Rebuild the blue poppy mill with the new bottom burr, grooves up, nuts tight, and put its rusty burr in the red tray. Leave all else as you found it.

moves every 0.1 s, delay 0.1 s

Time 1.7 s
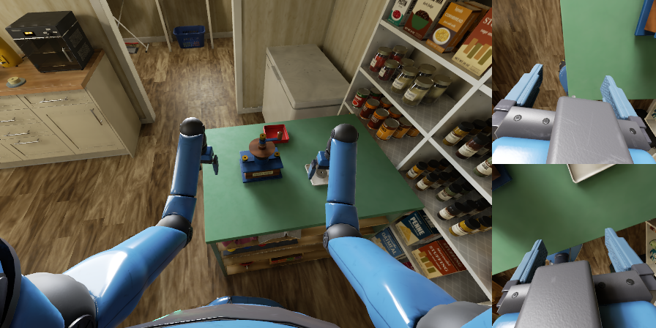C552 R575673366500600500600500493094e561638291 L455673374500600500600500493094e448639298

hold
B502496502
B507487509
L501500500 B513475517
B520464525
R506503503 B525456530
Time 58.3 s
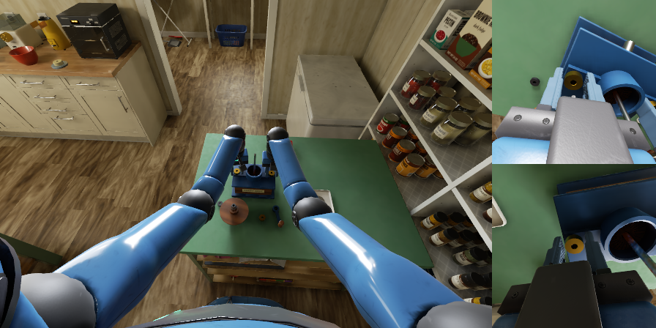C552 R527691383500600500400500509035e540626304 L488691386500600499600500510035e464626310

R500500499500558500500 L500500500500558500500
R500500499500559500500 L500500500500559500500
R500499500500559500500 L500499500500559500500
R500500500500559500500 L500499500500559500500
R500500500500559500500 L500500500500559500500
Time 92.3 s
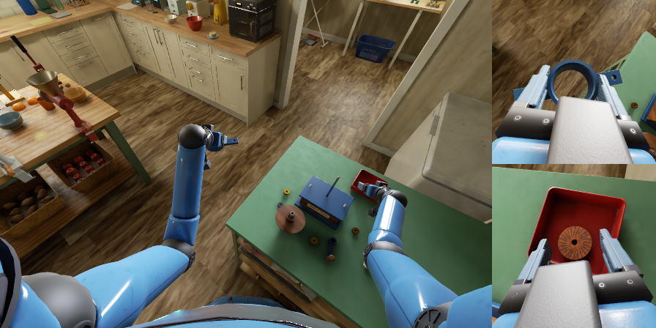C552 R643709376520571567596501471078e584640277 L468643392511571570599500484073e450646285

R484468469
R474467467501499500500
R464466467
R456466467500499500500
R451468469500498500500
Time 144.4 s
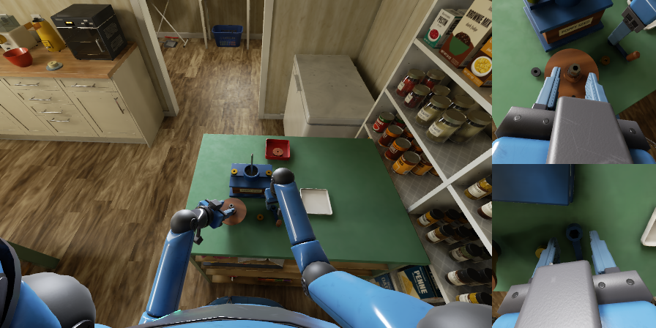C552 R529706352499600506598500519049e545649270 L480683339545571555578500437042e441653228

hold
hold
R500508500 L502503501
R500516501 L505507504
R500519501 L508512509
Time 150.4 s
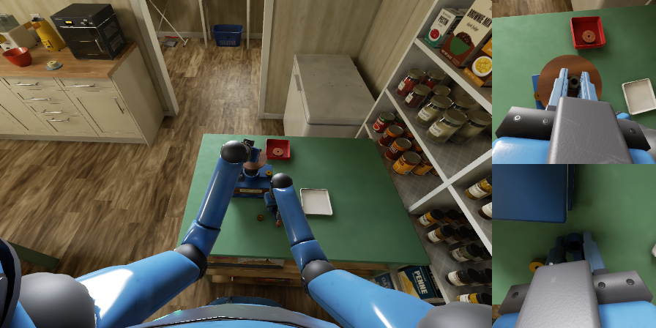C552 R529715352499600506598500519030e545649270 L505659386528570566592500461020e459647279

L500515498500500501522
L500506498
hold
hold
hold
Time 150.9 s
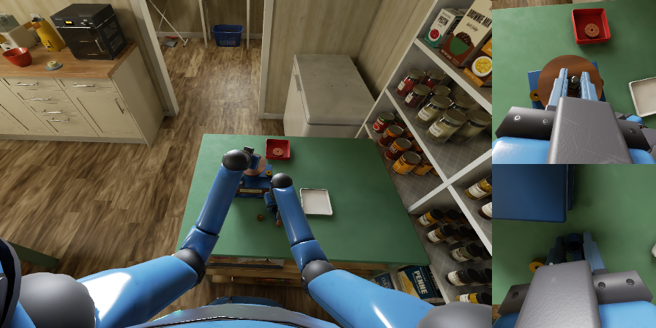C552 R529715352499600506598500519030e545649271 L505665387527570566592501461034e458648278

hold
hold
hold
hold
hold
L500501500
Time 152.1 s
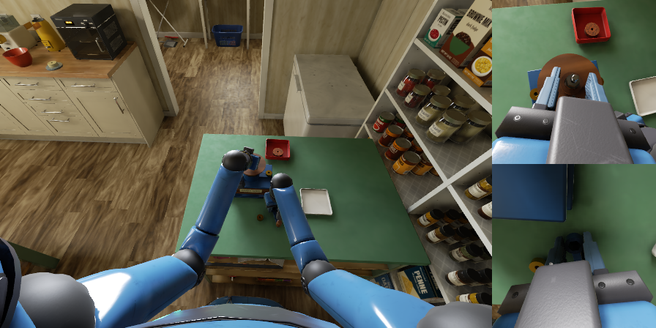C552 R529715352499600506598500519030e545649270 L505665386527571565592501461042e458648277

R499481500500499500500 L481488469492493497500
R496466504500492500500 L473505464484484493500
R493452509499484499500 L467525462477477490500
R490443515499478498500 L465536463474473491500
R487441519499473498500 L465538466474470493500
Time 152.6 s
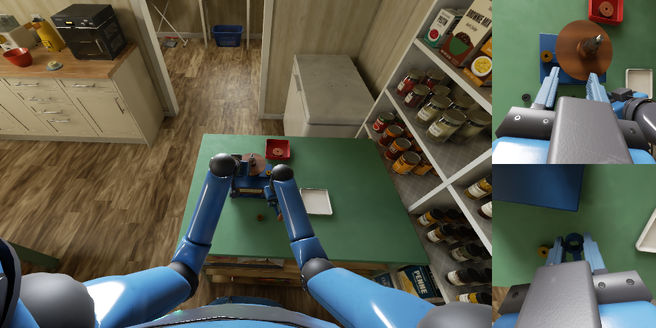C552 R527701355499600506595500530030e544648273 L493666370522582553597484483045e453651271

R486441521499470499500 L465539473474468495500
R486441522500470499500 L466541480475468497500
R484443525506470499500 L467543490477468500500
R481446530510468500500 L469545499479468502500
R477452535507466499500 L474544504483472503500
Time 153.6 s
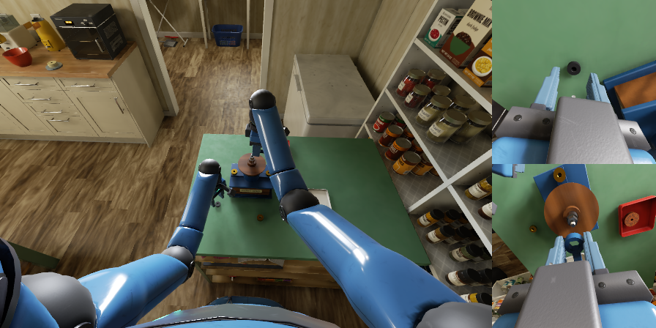C552 R507651385499600502512498599030e529613312 L465708358500600500565500576045e451648279

R493498509500493500500
R498499504
R500500500500500500500
hold
hold
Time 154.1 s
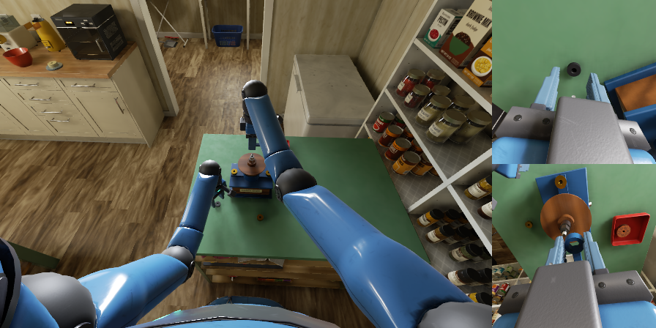C552 R504650390499600500504500600030e528609315 L465708359500600500565500576045e451648280

hold
R500499500
R499499500
hold
R500499500
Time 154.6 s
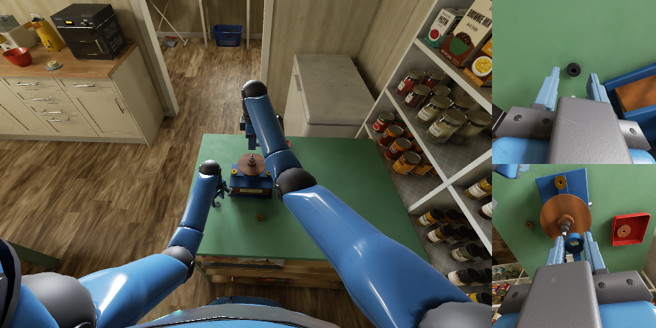C552 R504650390499600500504500600030e528608315 L466708359500600500565500576045e451648280

hold
hold
R500505495500500499500 L500507500
R501511490499499498500 L500514499
R501513488498499498500 L500516499
R501512489 L500514499500500500467
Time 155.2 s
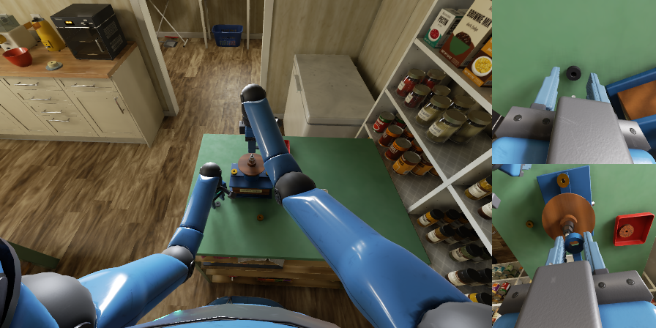C552 R504653387501600499503501600030e528610313 L466712358500600500565500576045e451648280

R500513493 L500509500
R500514497
R500510499
R501506500500500499500
R500503500
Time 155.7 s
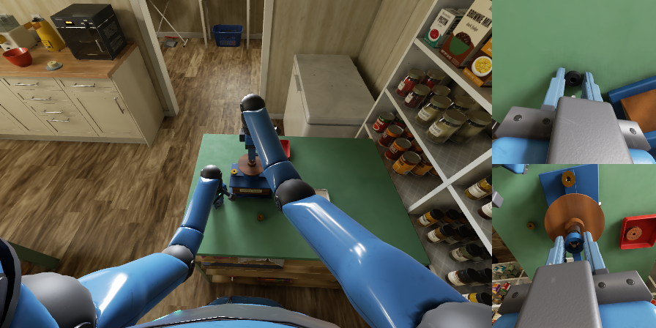C552 R504660385501600498503502600030e528615311 L466715359500600500565500576024e451648280

R500502500
R500502499
R501503499
hold
hold
R501502500
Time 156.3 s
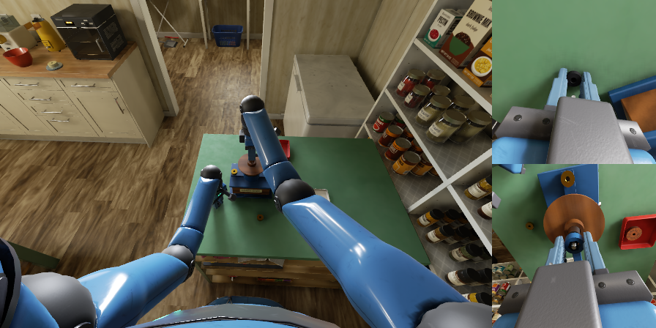C552 R504661385502600499503501600030e528615311 L466715359500600500565500576024e451648281

R501500500
R500500500
hold
R499500499
R500500498
hold
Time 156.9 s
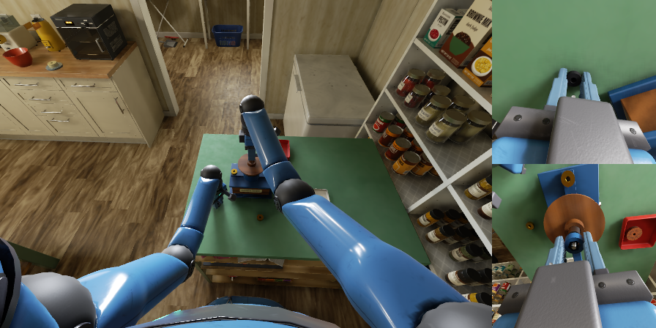C552 R504661385502600498503502600030e528615311 L465715359500600500565500576024e451648280

R501499499
R502499500
hold
R501499501
R500499501
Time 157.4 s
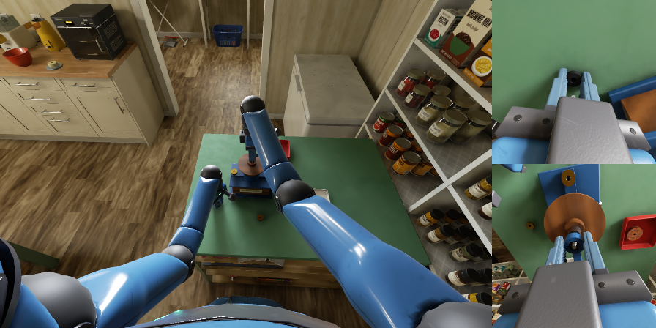C552 R504661385502600498503502600030e528615311 L466715359500600500565500576024e451648280

hold
hold
R500500499
R500502499
hold
hold
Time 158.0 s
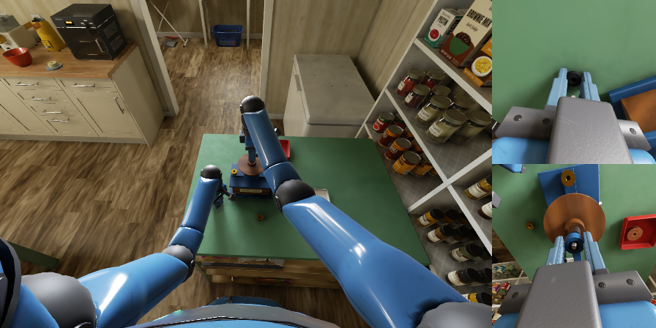C552 R504662385502600498503502600030e528615311 L466715359500600500565500576024e451648280

hold
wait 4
R500502500
R500504500
R500505500
R500505500500500500518
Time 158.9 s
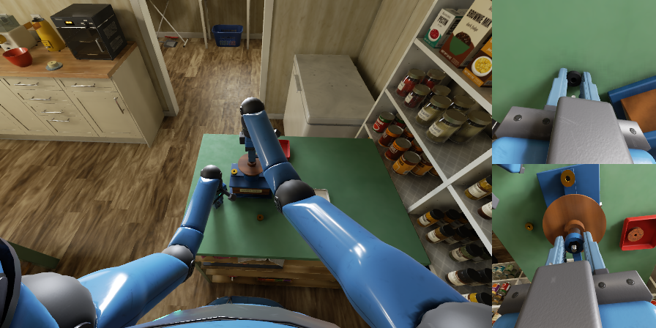C552 R504663385502600498503502600030e528615311 L466715359500600500565500576024e451648280

hold
hold
R500500500
hold
R500500499
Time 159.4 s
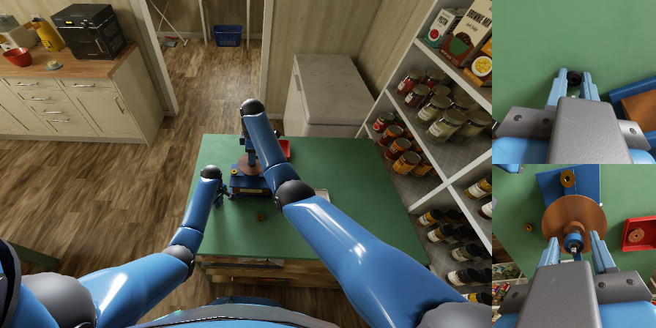C552 R504664385502600498503502600048e528615311 L466715359500600500565500576024e451648280

hold
hold
hold
R500492500
R500483500
R501475496500498500500
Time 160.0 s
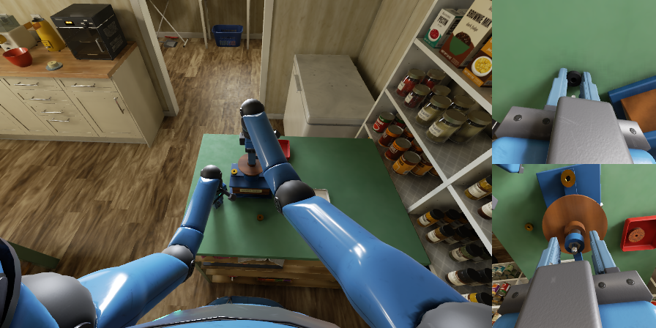C552 R504662385502600498503502600048e528615311 L466715359500600500565500576024e451648280

R501471492502496501497
R501476489509495503500
R502484487514494505500
R503491484514493504500
R504495483512493503500
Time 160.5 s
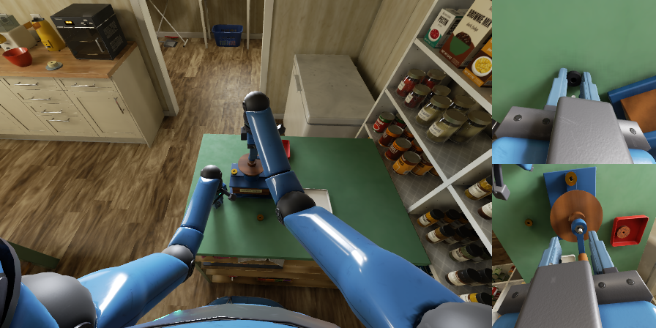C552 R505651380497599510496489599045e530623304 L466715359500600500565500576024e451648280

R503499484508493502500
R503503484505493500500
R504512476503488498500
R506523466502483497500
R508535462497479495500
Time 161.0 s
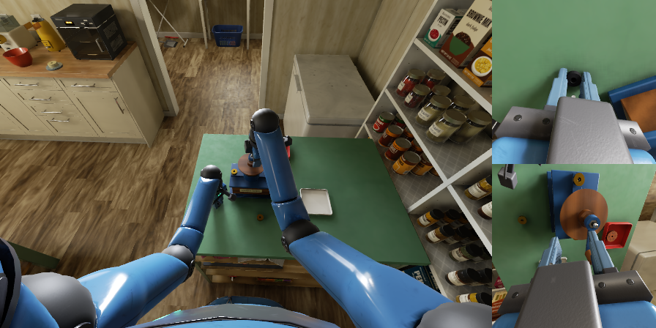C552 R507653368492597524476474594045e535639287 L466715358500600500565500576024e451648280

R509545462493477492500
R508551464489476492500
R507554467486477492500
R506555471488478494500
R505555474492480497500
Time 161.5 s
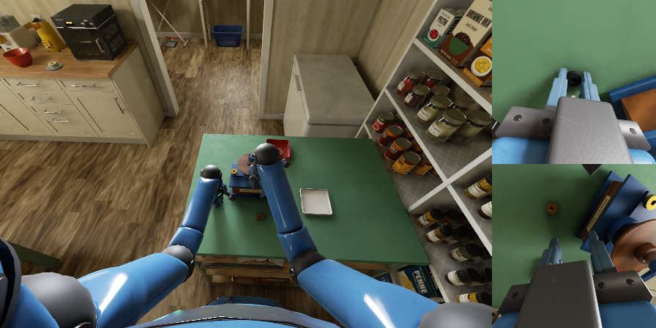C552 R511679349498600505436495577045e539647274 L465715359500600500565500576024e451648281

R504554480496485499500
R503550488499491500500
R502537494501496500500
R501523498 L500499500
R500511500 L500494500
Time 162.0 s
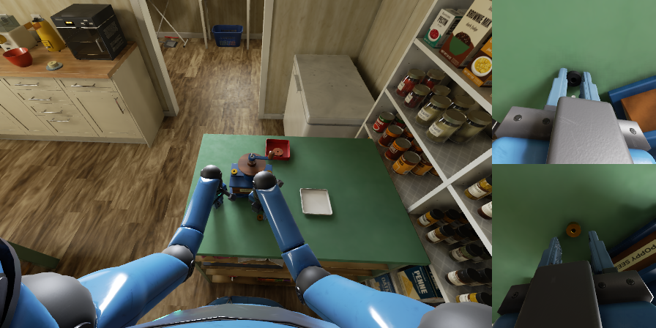C552 R513704341500600499422500563045e541650267 L465715359500600500565500576024e451648281

R499503500500500500500 L500485500
L502470501500497500500
R500499500 L504457502500494501500
L506448504501492501500
L508443506501490501500
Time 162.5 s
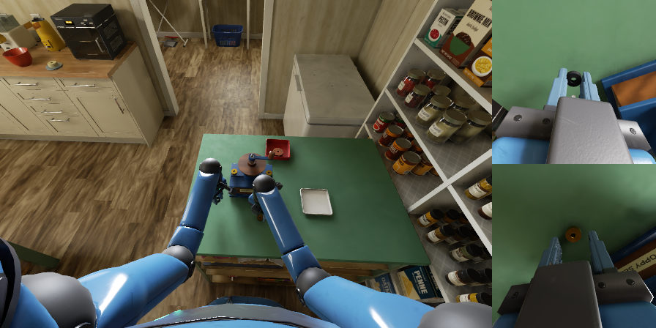C552 R513707341500600500422500563045e541650266 L467703359500600500562500579024e451648280

L508442507503488500500
L509442508506488500500
L511444510511488498500
L514444514516487496500
L522447518516486494500
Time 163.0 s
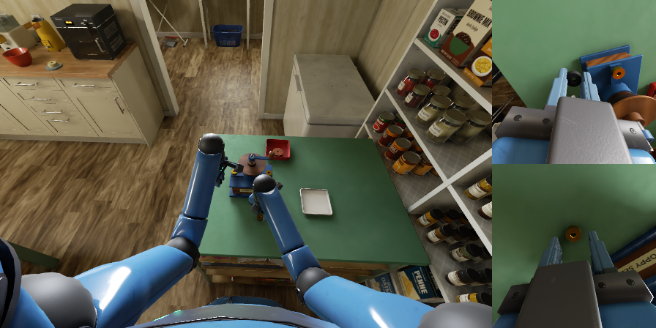C552 R513707341500600500422500563045e541650266 L472669364500599514541487590024e455645286

L530453522512485494500
L538466527505484495500
L543479530498484497500
L543491529492486500500
L539500525488489502500
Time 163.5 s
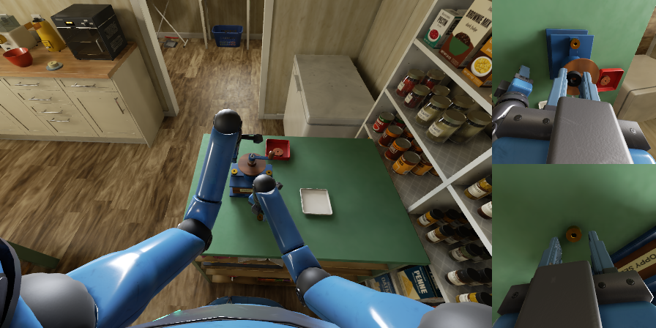C552 R513706341500600500422500563045e541650267 L491649378501597525512475596024e467632302

L529503517487492504500
L518503509489495504500
L508502503493498502500
hold
L499500499500500500500
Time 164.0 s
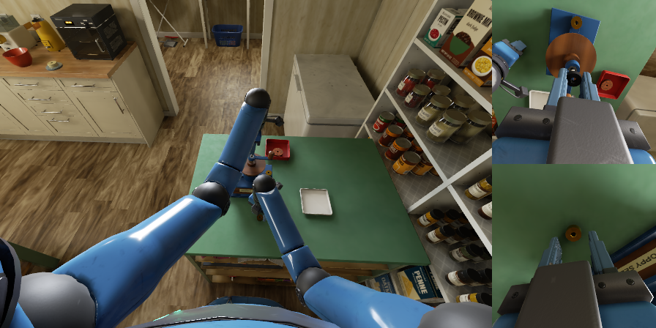C552 R513707341500600500422500563045e541650266 L502651384493600506502494600024e475619312

hold
R500500500
R501506500 L503506501497500501500
R501514500 L505513502494501503500
R501519500 L504516502
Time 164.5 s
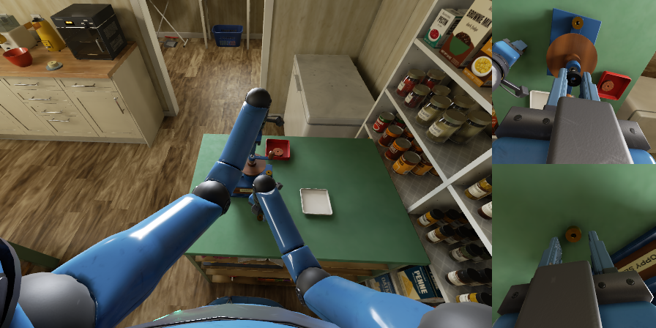C552 R513709341500600500422500563045e541650267 L503653385492600503502497600024e476616314

R500519500500500500471 L502516501499500501500
R500512500 L500510499
L499503499
R500500500
R500500500
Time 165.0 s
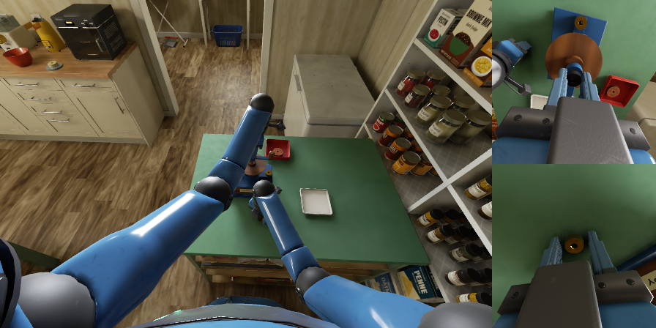C552 R513715341500600500422500563030e541650267 L504658385490599500502500600024e476616314

hold
hold
hold
L500502500
L500504500
L500506500
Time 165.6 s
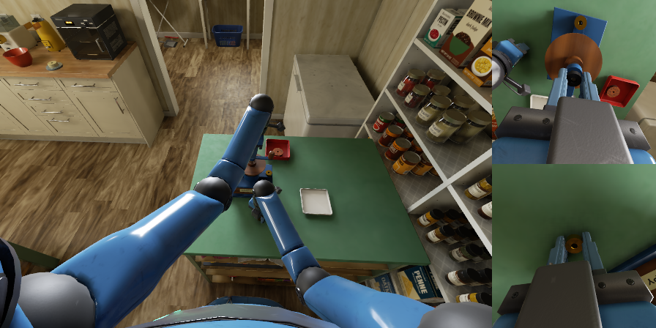C552 R513715341500600500422500563027e541650267 L504658385490599500502500600024e476616314

L500505500500500500520
L500503500
hold
hold
hold
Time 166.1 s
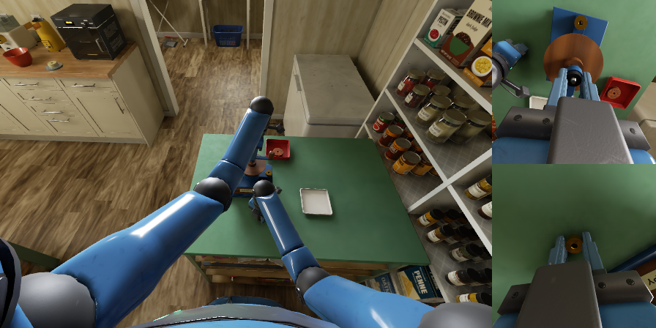C552 R513715341500600500422500563027e541650267 L504660385490599500502500600024e476616313

hold
hold
hold
L500492499500501500500
L497484499501504500500
L483488497505517499500
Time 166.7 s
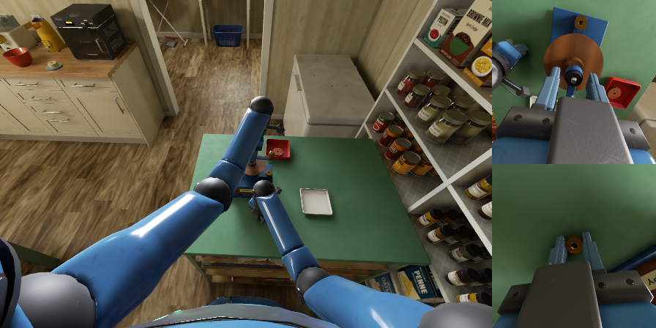C552 R513715341500600500422500563027e541650267 L504658385490599501504500600044e476617313

L467496494508530499500
L455502491511540502500
L446506490514547505500
R499496500 L443509489516549508500
R499489500 L444509489517548511500
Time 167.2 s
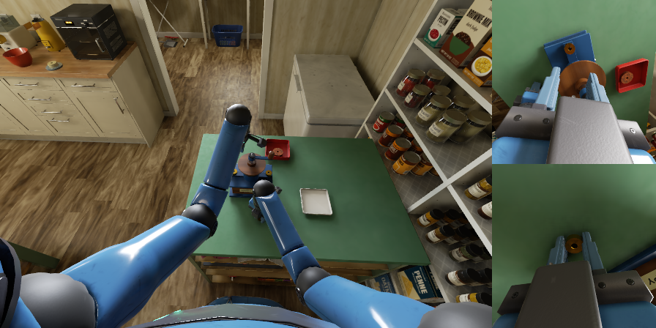C552 R513715341500600500422500563027e541650267 L485657381495597523558485580044e464635300

R500477501500498500500 L446508490517546515500
R501463504500494500500 L448507490517544518500
R501452509500489500500 L457505491514536517500
R501446513500485500500 L470503494510524512500
R499446520500483500500 L483502497506513507500
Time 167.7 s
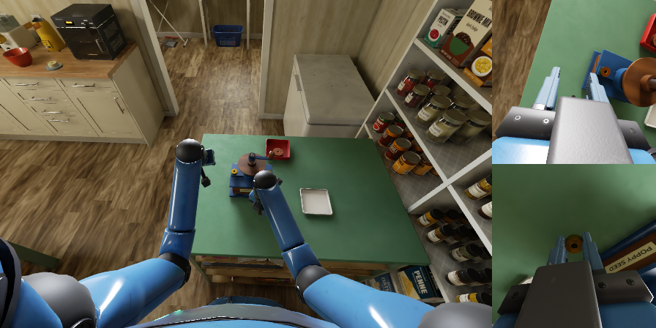C552 R513699343500600500417500555027e541649269 L457661376503585553600493506044e448650276

R496450528500482500500 L494501499503505504500
R493453534502481500500 L500501501
R491455539505481501500
R490457541506482501500 L500500500
R489459541504483500500
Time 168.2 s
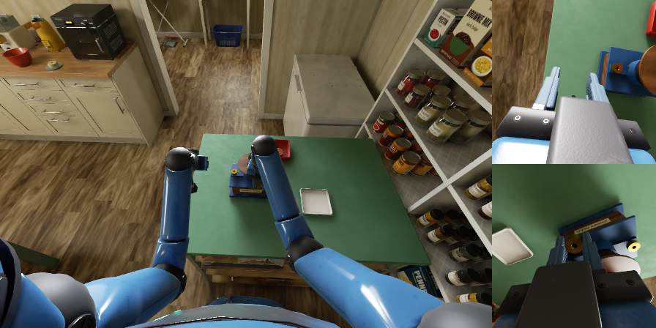C552 R510670361498600505402497520027e534638289 L453662375503582558600500493044e446651271

R489462539502483499500
R490465537499484499500
R492473530497488499500
R495482520496492498500
R498490510497496499500
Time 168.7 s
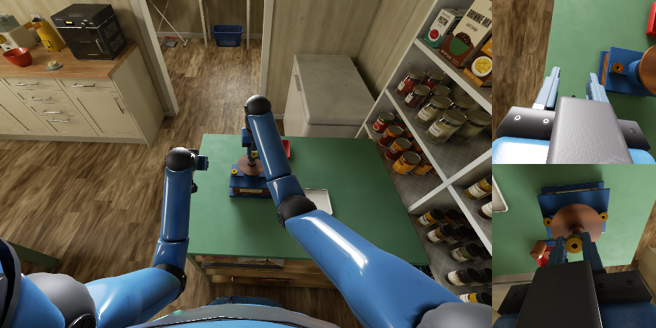C552 R505652381499600503400499492027e529619308 L453662375503582558600500494044e446651271

R499495503
hold
hold
hold
hold
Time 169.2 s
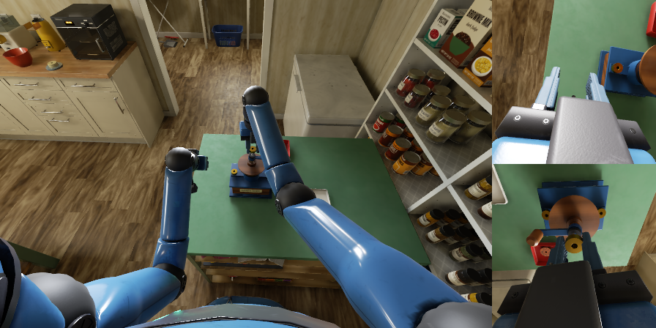C552 R504650382499600501401499490027e529617310 L453662375503582558600500494044e446651271

hold
R500501500
R500500500
hold
hold
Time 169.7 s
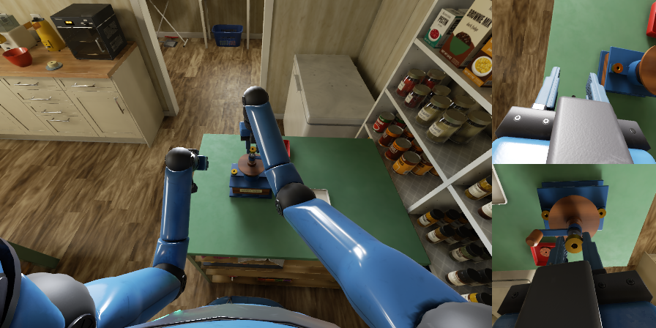C552 R504650382499600501400499490027e529617309 L453662375503582557600500494044e446651271

R500503502500499499500
R499508504
R499513505
R500515504499500500500
R500512503
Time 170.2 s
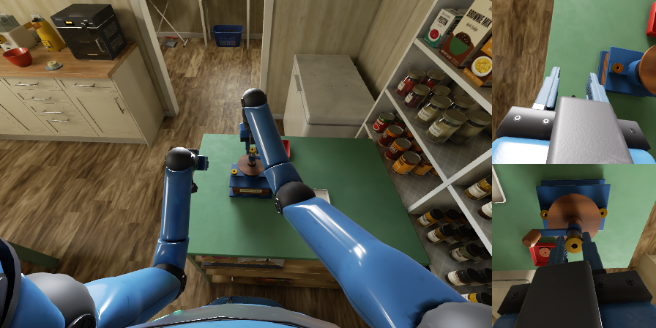C552 R504654384500600501401500489027e528616310 L453662375503582558600500494044e446651271

R500508501500504500500
R500504499501523500500
R500502500501544500500
R500502500500554500500
R500502500500556500500
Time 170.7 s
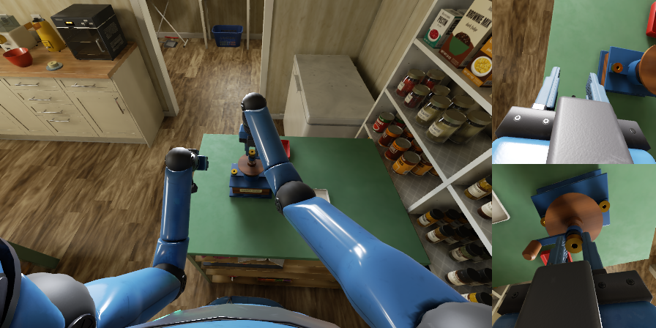C552 R504657385500600500406500533027e528616311 L453662375503582558600500494044e446652271

R500502500500556500500
R500502500500556500500
R500502500500556501500
R500502500500556501500
R500502500500556500500
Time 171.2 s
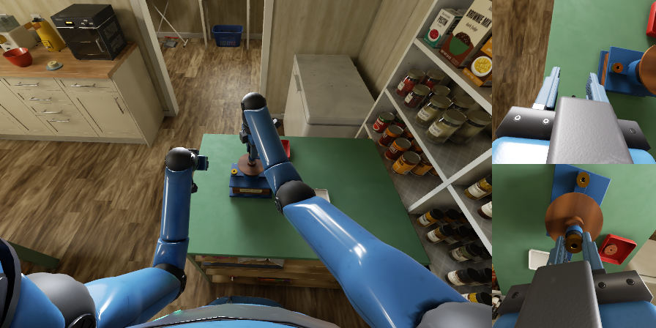C552 R504657385500600500481500598027e528616311 L453662375503582558600500494044e446652271

R500502500501556500500
R500502500501556500500
R500502500500556500500
R500502500500556500500
R500502500501556500500
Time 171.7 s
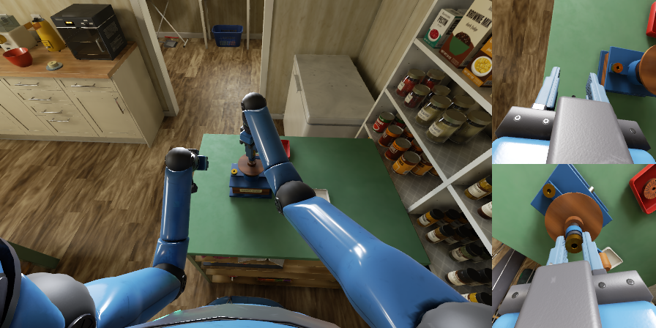C552 R504658385500600500576500565027e528616311 L453662375503582558600500494044e446652271

R500502500501556500500
R500502500500556500500
R500502500500556500500
R500502500500557500500
R500502500500556500500
